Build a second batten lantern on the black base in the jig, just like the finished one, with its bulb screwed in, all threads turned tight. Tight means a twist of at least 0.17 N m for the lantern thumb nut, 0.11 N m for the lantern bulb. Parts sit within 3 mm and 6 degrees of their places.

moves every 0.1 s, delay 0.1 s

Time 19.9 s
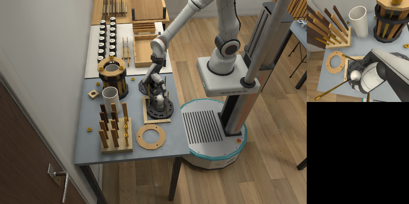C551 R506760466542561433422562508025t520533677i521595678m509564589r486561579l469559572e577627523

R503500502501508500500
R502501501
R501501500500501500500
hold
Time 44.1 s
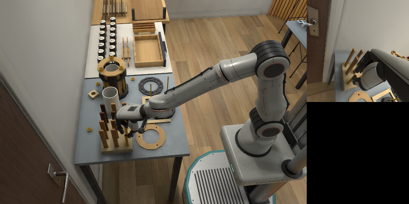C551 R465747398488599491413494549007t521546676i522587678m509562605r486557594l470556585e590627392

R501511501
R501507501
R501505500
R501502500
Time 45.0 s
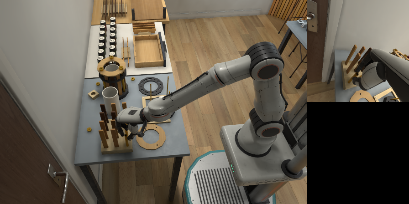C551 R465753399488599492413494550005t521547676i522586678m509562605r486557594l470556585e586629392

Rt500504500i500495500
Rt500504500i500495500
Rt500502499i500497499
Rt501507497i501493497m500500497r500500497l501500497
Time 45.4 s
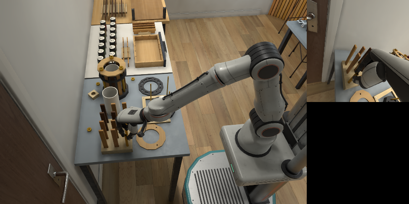C551 R465753399488599492413493550000t521550677i522582679m509562605r486557594l470556585e586629392

Rt502512496i502489496m500499495r500500496
Rt502513496i502488496r500500496l501501496
Rm500500495r500500496l501501496
Rt501513496m500500495r500500496
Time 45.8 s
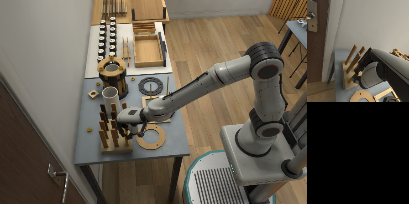C551 R465753399488599492413494550000t522552676i523581678m509561601r486557590l470556581e586629392

Rr500501496l501501497
Rm500500496r500501496l500501497
Rm500500496r500501496l500501497
hold
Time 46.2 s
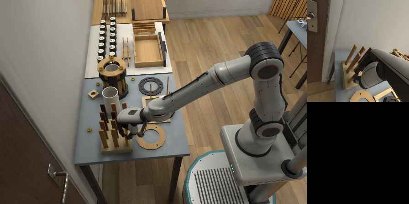C551 R465753399488599492413494550000t522552676i523581678m509562595r486558585l470558577e586629392

Rm500500496r500501496l500501497
R501498500
Rm500501497r499501497l500501497
Rm500502498r499502498
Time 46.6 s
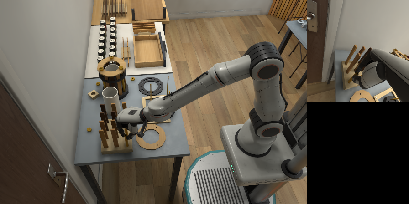C551 R465753399488599492414494550000t522552676i523581678m509562592r486558581l469559574e586629392

hold
R501499500
R501487500
R501464500
R502447501
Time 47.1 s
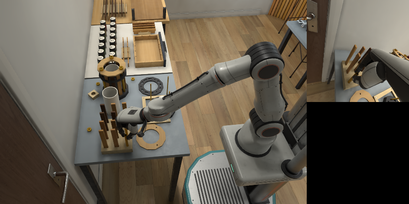C551 R465752399488599492414494550000t522552676i523581678m509564590r486560579l469559572e587628392

R503443502500499500500
R506447510500497500500
R511453522499494499500
R516459532499493499500
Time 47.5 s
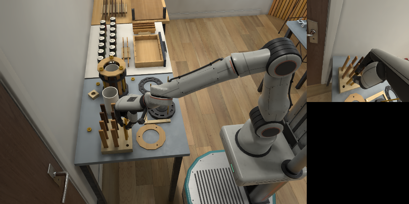C551 R466729400487599492413492548000t522552676i523581678m509564590r486560579l469559572e600624393

R518466535500492500500
R518469537500491500500
R518472538499491500500
R519473539500491499500
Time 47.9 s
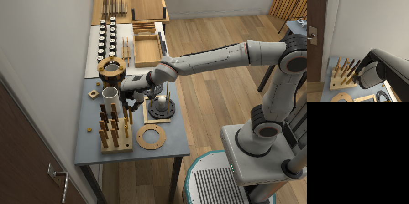C551 R472714415488599491408493538000t522552676i523581678m509564590r486560579l469559572e610623394

R521474542500490499500
R521474544500490500500
R522477546500489500500
R523480546500489499500
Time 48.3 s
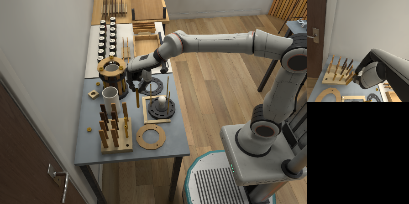C551 R480702433489599488403493524000t522552676i523581678m509564590r486560579l469559572e613623395

R523482547500489499500
R523483547500489499500
R521486542500490499500
R517491534500492499500
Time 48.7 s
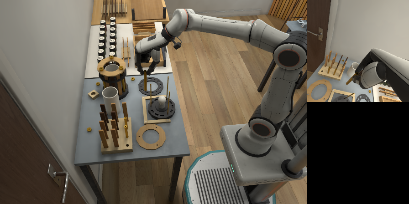C551 R490694454491599487401492508000t522552676i523581678m509564590r486560579l469559572e610623400

R512500523500495499500
R507508512500498498500
R503510504
R501508500
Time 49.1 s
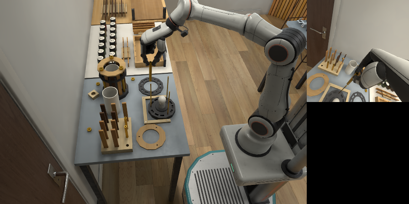C551 R495693465493599486400493500000t522552676i523581678m509564590r486560579l469559572e606624406

R501504499
hold
hold
hold
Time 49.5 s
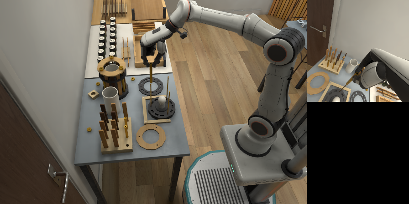C551 R495696465494599486400494500000t522552676i523581678m509564590r486560579l469559572e606624406

hold
hold
hold
hold
